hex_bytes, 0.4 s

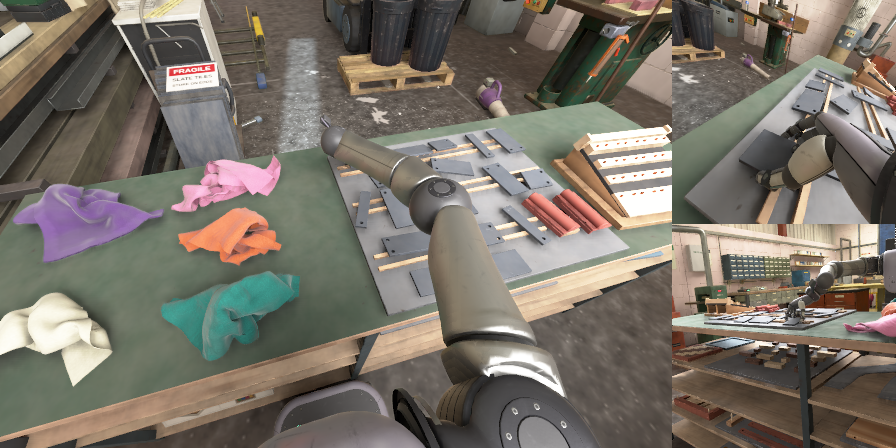R 63 499 628, -15 86 48, 96 0 29, 35, tips 13 5 105, 12 70 105, 5 36 59, -9 33 53. Base. Head -14 53. Camera 1345, 0 80 61, 100 0 0

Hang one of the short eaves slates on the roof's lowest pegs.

8177F87C9800800800BEB80080080080D7FE8008008007EC8008017ED800800800800800
